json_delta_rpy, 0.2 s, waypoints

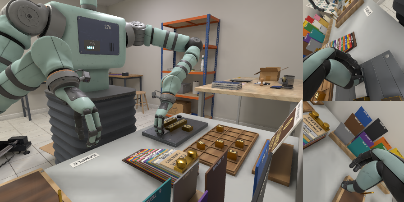R 381 -249 143, 0 0 -100, 100 0 0, 33, tips 12 16 104, 18 62 105, 4 62 105. L 318 94 35, 0 0 -100, -34 94 0, 14, tips 15 -26 104, 21 -50 104, 4 -54 105. Base. Camera 714 -420 303, -64 74 -22, 76 65 0

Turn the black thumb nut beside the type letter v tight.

{"right": {"position": {"x": 0.3, "y": 0.3, "z": -0.1}, "rotation": {"roll": 0.1, "pitch": 0.0, "yaw": 0.0}, "thumb": {"thumb_x": 0.1, "thumb_y": -0.2, "thumb_z": 0.0}, "index": {"index_x": 0.0, "index_y": -0.1, "index_z": 0.0}, "middle": {"middle_x": 0.0, "middle_y": -0.7, "middle_z": -0.1}}, "left": {"position": {"x": 2.0, "y": -0.5, "z": -0.3}, "rotation": {"roll": 0.0, "pitch": 0.0, "yaw": -23.5}, "grip": 0.01, "thumb": {"thumb_x": -1.3, "thumb_y": -20.5, "thumb_z": -7.9}, "index": {"index_x": -2.1, "index_y": 8.7, "index_z": -3.5}, "middle": {"middle_x": 0.3, "middle_y": 11.1, "middle_z": -4.2}}}
